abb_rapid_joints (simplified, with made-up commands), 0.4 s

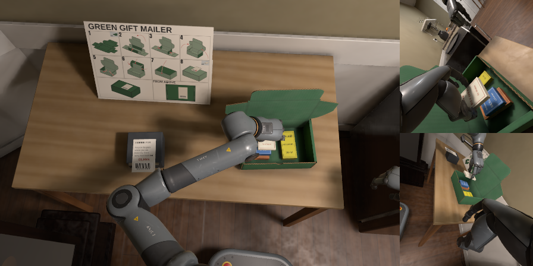R joints -15 58 13 135 82 -76 -25, 414 -291 147, -1 0 -100, 57 82 0, 23, tips 17 19 124, 26 74 125, 6 44 74, -13 40 67. L joints 42 56 -49 116 70 -51 -28, 558 61 128, 30 -3 -95, -12 99 -6, 34, tips 16 -10 124, 26 -77 125, 6 -45 63, -13 -42 57. Torso joints 661. Base. Camera 145 216 1213, 34 5 -94, 12 -99 -2
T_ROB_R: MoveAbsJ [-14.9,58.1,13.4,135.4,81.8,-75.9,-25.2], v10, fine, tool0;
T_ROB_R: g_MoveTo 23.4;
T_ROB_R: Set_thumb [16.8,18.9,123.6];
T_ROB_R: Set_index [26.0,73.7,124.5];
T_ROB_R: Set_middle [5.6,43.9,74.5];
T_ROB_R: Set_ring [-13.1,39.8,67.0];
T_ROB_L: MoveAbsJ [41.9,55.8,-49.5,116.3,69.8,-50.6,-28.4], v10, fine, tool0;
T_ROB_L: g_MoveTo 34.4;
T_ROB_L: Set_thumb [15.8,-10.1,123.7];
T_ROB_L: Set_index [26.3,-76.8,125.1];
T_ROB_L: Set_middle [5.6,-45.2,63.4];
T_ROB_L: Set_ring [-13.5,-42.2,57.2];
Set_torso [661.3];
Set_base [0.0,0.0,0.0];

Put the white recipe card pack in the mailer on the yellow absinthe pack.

T_ROB_R: MoveAbsJ [-15.0,58.1,13.5,135.7,81.7,-75.9,-25.0], v10, fine, tool0;
T_ROB_R: g_MoveTo 23.3;
T_ROB_R: Set_thumb [16.9,19.0,123.6];
T_ROB_R: Set_index [26.0,73.3,124.5];
T_ROB_R: Set_middle [5.6,43.8,74.3];
T_ROB_R: Set_ring [-13.2,39.8,67.0];
T_ROB_L: MoveAbsJ [48.5,42.0,-55.1,108.6,59.5,-52.8,-19.3], v300, fine, tool0;
T_ROB_L: g_MoveTo 18.9;
T_ROB_L: Set_thumb [17.3,-23.6,122.9];
T_ROB_L: Set_index [25.3,-62.7,122.8];
T_ROB_L: Set_middle [5.6,-44.7,64.1];
T_ROB_L: Set_ring [-13.4,-42.2,57.1];
